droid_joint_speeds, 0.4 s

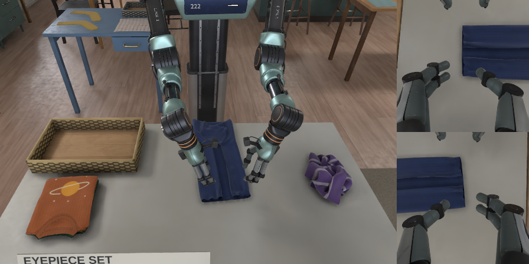R joints 29 -9 61 16 -84 2, 581 -65 142, 6 40 -91, 100 0 7, 47, tips 0 -33 146, 12 32 147, -12 32 146. L joints 29 -9 61 16 -85 2, 581 70 142, 6 -40 -91, -100 0 -7, 47, tips 0 33 146, 12 -31 147, -12 -31 147. Torso joints 901. Base. Camera 1198 -145 872, -75 6 -66, 8 100 0

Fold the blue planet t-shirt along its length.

[-0.01, 0.00, 0.02, 0.00, -0.01, 0.00, 0.62, 0.000, 0.000, 0.000, 0.000, 0.000, 0.000, 0.000, 0.000, 0.000, 0.00, 0.00, 0.01, 0.00, -0.01, 0.00, 0.63, 0.000, 0.000, 0.000, 0.000, 0.000, 0.000, 0.000, 0.000, 0.000, -0.023, 0.000, 0.000, 0.000]
